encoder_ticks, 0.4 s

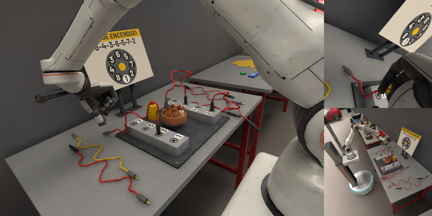R joints -15 38 89 -75 67 70, 721 3 978, -12 -27 -95, 71 -70 11, 15, tips 24 41 155, 24 93 156, 9 62 105, -14 57 94, -31 55 84. Torso joints 587. Base. Camera 96 358 1328, 61 -67 -43, -76 -65 -7
1883,2479,3057,1200,2811,2844,15,24,41,155,24,93,156,9,62,105,-14,57,94,-31,55,84,587,0,0,2048

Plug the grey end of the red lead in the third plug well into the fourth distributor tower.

1994,2611,2812,1417,2796,2815,15,24,41,155,24,93,156,9,62,105,-14,57,93,-30,55,84,587,0,0,2048
